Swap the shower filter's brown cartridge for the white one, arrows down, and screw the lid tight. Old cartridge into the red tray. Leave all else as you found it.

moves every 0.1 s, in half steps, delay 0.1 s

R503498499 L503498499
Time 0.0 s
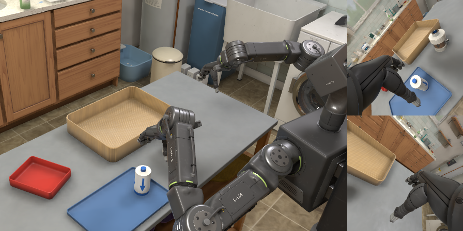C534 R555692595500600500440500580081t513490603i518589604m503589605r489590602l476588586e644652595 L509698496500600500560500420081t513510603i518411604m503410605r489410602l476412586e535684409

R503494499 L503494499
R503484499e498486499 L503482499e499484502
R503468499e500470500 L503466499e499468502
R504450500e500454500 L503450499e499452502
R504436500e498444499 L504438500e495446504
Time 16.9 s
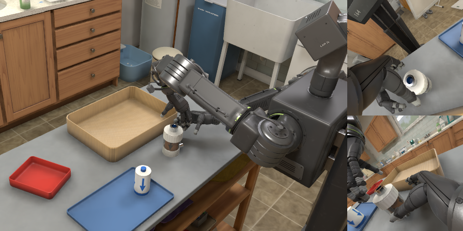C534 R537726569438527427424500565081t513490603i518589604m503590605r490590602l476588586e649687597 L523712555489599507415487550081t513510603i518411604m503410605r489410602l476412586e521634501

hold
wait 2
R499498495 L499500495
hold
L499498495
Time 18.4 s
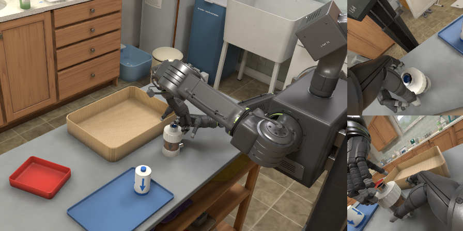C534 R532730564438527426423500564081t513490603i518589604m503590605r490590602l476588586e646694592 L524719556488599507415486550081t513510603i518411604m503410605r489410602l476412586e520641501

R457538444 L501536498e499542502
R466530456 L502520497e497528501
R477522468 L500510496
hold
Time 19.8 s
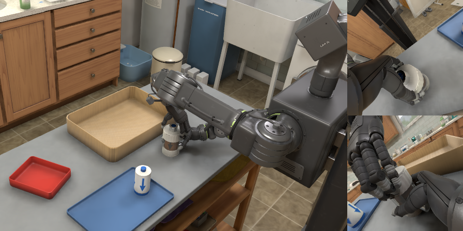C534 R524737555438527427424500565063t513502604i518578605m503578605r489578602l476580590e640704582 L524724556488599507415486550070t513500604i518417605m503418605r490423602l476420590e520646501

Rt500509501i500494501m500499500r500498500 Lt501472500i499520502m500510500r500502500
Rt501525498i500485500m500494499r500496500l500498501 Lt502461495i499526501m500515499r500506500
Rt503539492i499478499m500488499r500493500
Rm500488499 Lt501463494i499527500m501515499r501507500l501501500
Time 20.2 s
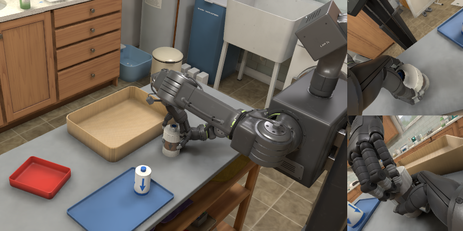C534 R525737555438527427424500565059t513506605i518577606m503578605r489578602l477575591e640704582 L524724556488599507415486550066t514496606i518417605m503418605r489423602l476421590e520646501

Rt503539490i499477498m500485499r501492500l500497500
L501498498499498502500r501506500
Rl500498501 L501498498499492502500
Rl500497501 L501498498499484502500
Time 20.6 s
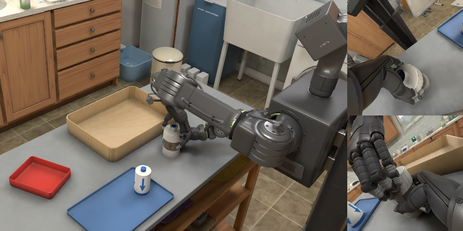C534 R524737555438527427424500565057t513506605i517576605m503577605r489577602l476574591e640704583 L524724556488599506414487550066t513496606i518418605m503418605r489424602l477423591e520646501

L500498496502470501500
Rl501498500 L500498496502456501500e477504472
L501498498502434501500e466512456
L501498498502414501500e455516443
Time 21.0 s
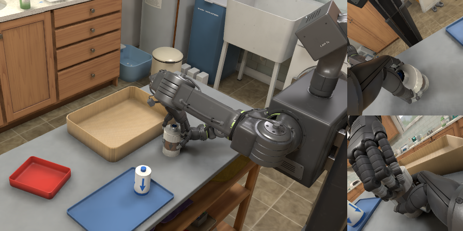C534 R525736555438527426423500564057t512506605i517576605m503577606r489577602l477574591e640704583 L524724556487599503405486530066t509496605i519418606m504417605r490423602l477423591e516647497

L501498498502392501500t507463494r500508500
L501498498502376501500
Rl500497501 L501498498502364501500t506463494e459478424
L501498498503360499500r501504500
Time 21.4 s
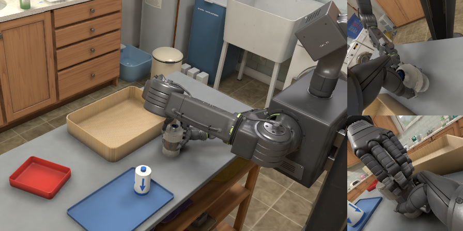C534 R524736555438527426423500564057t512506605i517576605m503577606r489577602l477574591e640704583 L524724555486599494408485465066t514496606i518418605m503418605r489424602l477423590e509645486

L501498498503360499500e483448455
L503498499503366499500e502428485
L504498500503388499500t499464494r500503500
L507498500502410497500
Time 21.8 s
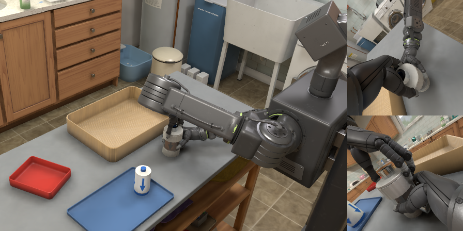C534 R524736555438527427424500564057t513507605i517576605m503577606r489577602l476574592e640704583 L524724555493599487459485410066t516496606i518418605m503418605r490424602l477423590e508634481

L504498498501428498500e557412557
L502498497500436500500r501502500e548438548
L505500496498428499500e512488514
L505500499498406499500e469548474
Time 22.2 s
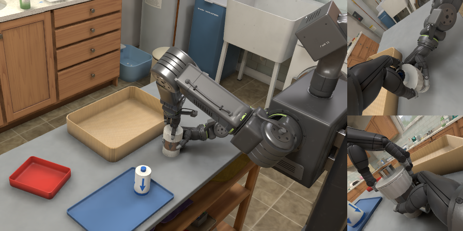C534 R525737555438527426423500564057t513506605i517576605m503577606r489577602l476574592e640705582 L525724555499599486493486401066t514497605i518419606m503419605r489424602l477423590e515623488

L502500501502384501500e449594460
L496498502503368502500t502463494r501505500e465596481
L495498501503360502500
L496498502502358501500
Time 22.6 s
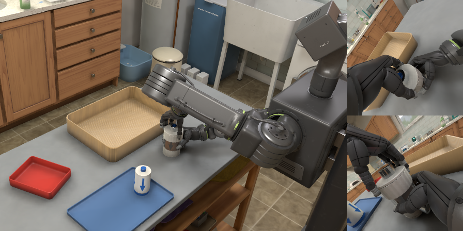C534 R524737555438528427424500565057t514506605i517575605m503576606r490576602l477573592e640704582 L525724556509599489563486423066t512497605i518419606m503419605r490424602l477423590e509636484

L499498502500358500500i498525500r501503501e532526563
L498498499499360502500e543514572
L499498497497360501500e558490582
Rt501540489i500478498m501487498r500493500l501499500 L500500496497360501500t503462494i499524500r500506500e567482582
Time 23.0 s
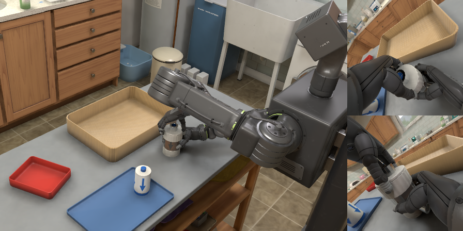C534 R524737555438527427424500565057t514506605i517575605m503576606r490576602l477573592e640704583 L525723557514599498598486483066t512498605i518419606m503419605r490424603l477423590e513639492

L501498498497360501500e570482577
L501498498499360502500e565494567
L501498498500368500500t504462494r501503500e559498557
Rt500539490i500479498m500488498 L501498498500386500500e550500544
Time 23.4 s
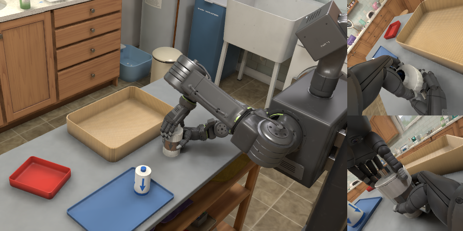C534 R525737555438527426424500564057t514506605i518575605m504576606r489576602l477574592e640704582 L524723557510599508579487559066t512498605i518420606m503419605r489425602l477423590e524636504

L501498498501414498500e537500532
Rt500538491l500498500 L503498499501448498500
hold
Li498524500r501505500
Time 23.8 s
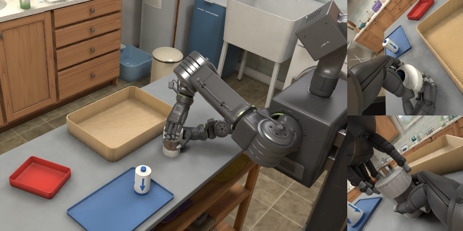C534 R525737555438527427424500564057t513506605i518575605m503576605r489576602l477574591e640704583 L524723557505599512544487589066t512497605i518419606m503419605r489424602l477423590e531635510

Rt500537492i499480499l500497501
hold
Rt500536492i499481499 Lt504467496i498521500m501512500r501504500l500501501
Rt500537491i500480498l500498500 L502498497t501486500i499509501m500505500r500501500l499500500
Rt500539490i500479498 Lt499500500i501500500m500499500r500499500l500499500
L501496494t500501500i501499500m500499500r500499500
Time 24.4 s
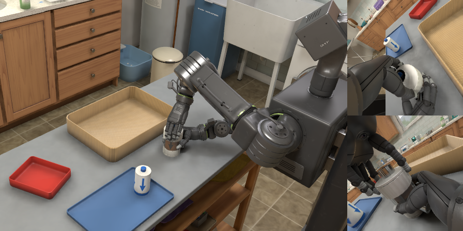C534 R525737555438527427424500564057t513506605i518575605m503576605r489576602l477573591e640704583 L524723557505599512543487589067t512498605i517419605m503418605r489424602l477423591e531635510

Lt500501500i500498500m500498500r500498500l501498499
R500498496t501538491i499480499 L500494493501516498500t500501500i500498500m500498500r500497500l500498499
L499494495499540497500t500504500i500496500m500496500r500495500l500495498e483498485
L497488493498578499500t501509499i500495499m500494500r501488500l500493497e463500468
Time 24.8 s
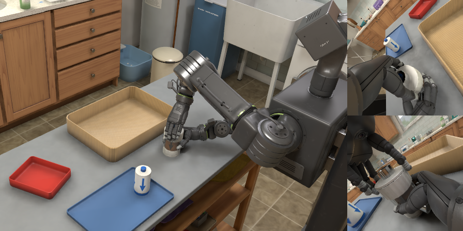C534 R525737555438527427424500565057t512505605i518574605m503576605r489576602l477574591e640704582 L524723556506599512547486587073t512502605i518416605m503416605r489421602l478422591e530634509

L498482496500612500500t501509498m501495500l499491495e454490456
L497476501502634501500t501505499e457470451
L498476503503644499500e464458451
L502482504500648500500e451478438
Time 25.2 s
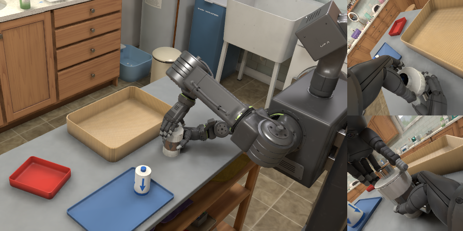C534 R525737555438527427424500565057t512506605i518575605m503576605r489576602l477574591e640704582 L524720556512599506590486542081t513511603i518411604m504410605r490410602l477415587e523630502

L505490503500648500500e430520418
L505494503500648500500e426534409
L503496502503648499500
L506498501503648499500e457506428
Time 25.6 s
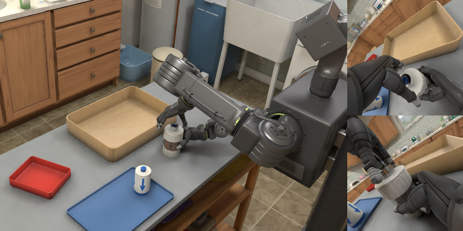C534 R525737555438527427424500565057t512505605i518575605m503576605r489576602l477574591e640705582 L524718557513599493590486458081t513511603i518411604m504410605r490410602l477415587e512632488

L507498500501648498500e465510434
L507498500500642500500
L505500499503634499500
L504498498504626498500e480534467
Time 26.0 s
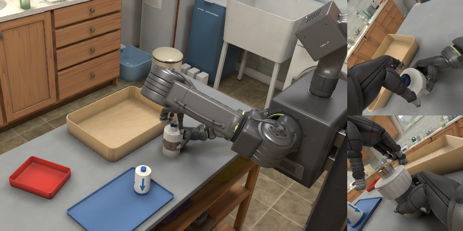C534 R524737555438527427424500565057t512506605i518575605m503576605r489576602l477574591e640705582 L525718557505599485536484408081t513511603i518411604m504410605r490410602l477415587e508633481

L504498498504620498500e477568468
L504498498504620498500
L503500495502628497500
L504500493499638497500
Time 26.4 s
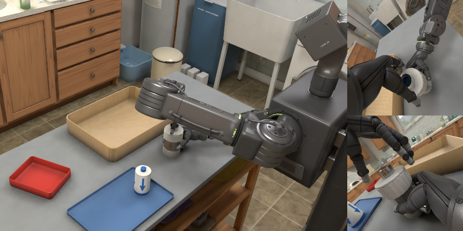C534 R524737555438527427424500565057t512506605i517575605m503576605r489576602l477574591e640705582 L526718557493599486458485411081t513511603i518411604m504410605r490410602l477415587e504645475

L503506490500644496500e519564546
L503512490500648496500e532544568
Rt502539490i500480498 L502518492500650496500e544516590
L500522493501648498500e555488603
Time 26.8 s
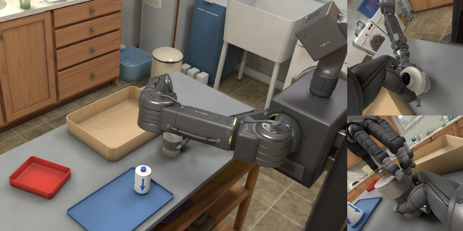C534 R524737555438527427424500565057t512506605i518575605m503576605r489576602l477574591e640705582 L525720555486599496405485472081t513511603i518411604m504410605r490410602l477415587e508653484

L499518497500630500500e560470602
L498514499500606500500e565456590
Rt502538492i499481499m500489499e499502497 L497508498499568502500e550462565
L497502498
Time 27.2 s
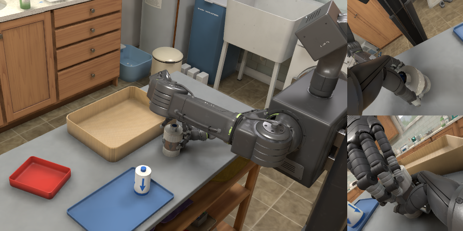C534 R524737555438527427424500565057t512505604i518574605m503576605r489576602l477573591e640704582 L525723555488599506410487542081t513511603i518411604m504410605r490410602l477415587e518647499

L497498498499512502500
L499498497
hold
Rt503539491
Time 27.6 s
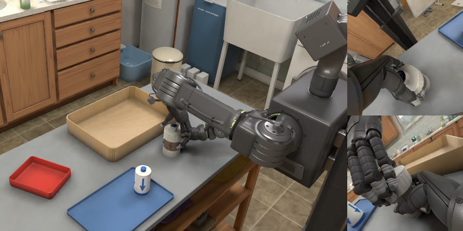C534 R524737555438527427424500565058t512505605i518574606m503576605r489576602l477573591e640705582 L525723555488599507415487550081t513511603i518411604m504410605r490410602l477415587e519646500

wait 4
L500498500t500493501i500505501m500505500r500505500l500505503
L497498501t500488501i500510501m500511500r500511500l500510504e507502511
L497498501t500487501i500513500m500512500r500511500l500510504e508498510
Lt500495501i500508500m500512500r500511500
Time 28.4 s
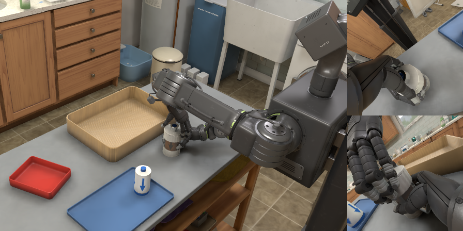C534 R524737555438527427424500565057t513505605i518574606m503576605r489576602l477573591e640705582 L524723556488599507415487550075t513505603i518418605m504418605r490418602l477422590e520646501

Lt500496503i499503501m500501500r500503500l500498500
Rt502540490i499479498m501488499r501493500 L499500497500496500500t501479503i499511502m500504500
L499500497500478500500t501464500i499520502m500509500e490510489
L501500498500452500500t502462498i499524501m500512500
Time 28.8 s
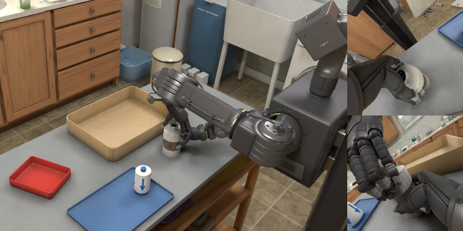C534 R524737555438527427424500565057t513506605i517575605m503576605r489576602l477573591e640705582 L524723556488599506414487549069t512500606i518418605m503418605r490423602l477422591e520646501

L502500497502416501500t502463497i499527499m500515499r500502500e456512445
L502498497502384501500t502465497i499528499m501516499r500503500l500501501e444510422
L502498497502362501500
Rt503539490i500480498 L502498497500354500500r500506500e450488412
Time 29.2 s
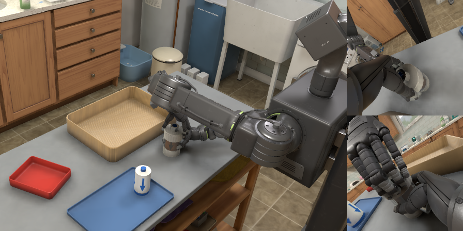C534 R525737555438527427424500565057t512505605i517574605m504576605r490576602l477573591e640705582 L524723556486599501402486512067t512497606i518418605m503418605r490423602l477422591e514646494

L504498498503350499500
L504498498503354499500
Rt503538491i499481498 L504498498503374499500
L505498499503396499500
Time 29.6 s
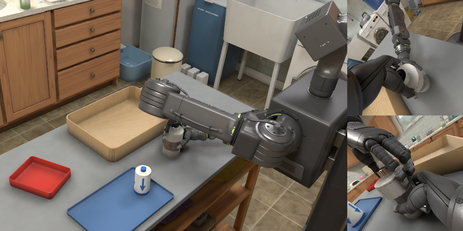C534 R524737555438527427424500565057t513506604i518574605m504576605r490576602l477573591e640705582 L525723555490599489434485426067t513498606i519419605m503419605r489425602l477425592e507638481

L505500499501412498500
Rt502536492i499482499m500489499 L504498498500422500500t502464497i498526499r501502500e556412555
L502498497500430500500e544440543
Rt503535493i499483499m500490499 L502498497500438500500e524470522
